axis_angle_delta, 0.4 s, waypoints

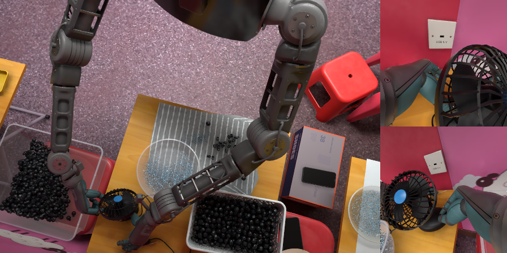R 649 -50 41, -19 74 -65, 97 25 -1, 0, tips 15 38 125, 16 57 126, 6 44 75, -10 40 66. L 687 39 35, 17 -59 -79, -97 -25 -1, 95, tips 22 10 124, 21 -100 126, 4 -100 125, -12 -101 122. Base. Camera 529 195 1150, -22 -10 -97, -44 90 1

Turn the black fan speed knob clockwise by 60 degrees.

right position: 0.8 -2.1 0.4; rotation: 0.03 -0.01 -1.00 2.1; thumb: 0.1 0.0 0.0; index: 0.0 -0.1 0.0; middle: -0.1 0.0 0.0; ring: 0.0 0.0 0.0
left position: -0.5 0.5 -2.1; rotation: 0.66 -0.73 0.18 3.3; gripper: 8.0; thumb: -2.9 -2.3 -0.1; index: 0.0 0.0 0.0; middle: 0.0 0.0 0.0; ring: 0.0 0.0 -0.1
base: 0.0 0.0 0.0
